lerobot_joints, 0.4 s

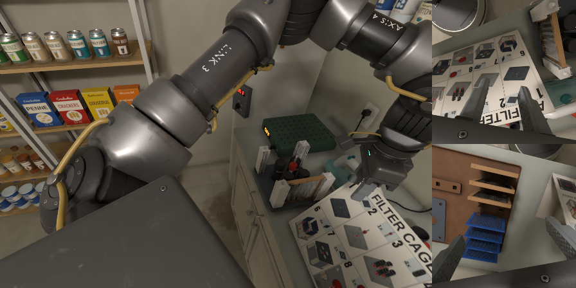R joints 147 62 -127 139 -82 28 161, 343 -390 1239, 0 0 -100, 0 100 0, 110. L joints 119 10 -116 97 -66 26 117, 525 94 1192, 0 1 -100, 85 52 0, 40. Torso joints 886. Base. Head 54 43. Camera 99 67 1587, 43 59 -69, 81 -59 0
{"right_j1.pos": 147.1, "right_j2.pos": 61.9, "right_j3.pos": -126.5, "right_j4.pos": 139.4, "right_j5.pos": -82.0, "right_j6.pos": 27.7, "right_j7.pos": 161.2, "right_grip.pos": 100, "left_j1.pos": 118.9, "left_j2.pos": 9.5, "left_j3.pos": -116.2, "left_j4.pos": 96.6, "left_j5.pos": -66.5, "left_j6.pos": 26.0, "left_j7.pos": 117.0, "left_grip.pos": 37, "t1.pos": 886.5, "forward.pos": 0.0, "left.pos": 0.0, "turn_left.pos": 0.0, "pan.pos": 54.1, "tilt.pos": 43.2}

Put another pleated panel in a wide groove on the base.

{"right_j1.pos": 147.3, "right_j2.pos": 62.1, "right_j3.pos": -126.6, "right_j4.pos": 139.4, "right_j5.pos": -82.2, "right_j6.pos": 27.7, "right_j7.pos": 161.0, "right_grip.pos": 100, "left_j1.pos": 118.8, "left_j2.pos": 9.3, "left_j3.pos": -116.2, "left_j4.pos": 96.4, "left_j5.pos": -66.5, "left_j6.pos": 26.0, "left_j7.pos": 117.0, "left_grip.pos": 37, "t1.pos": 886.5, "forward.pos": 0.0, "left.pos": 0.0, "turn_left.pos": -5.3, "pan.pos": 54.0, "tilt.pos": 43.2}
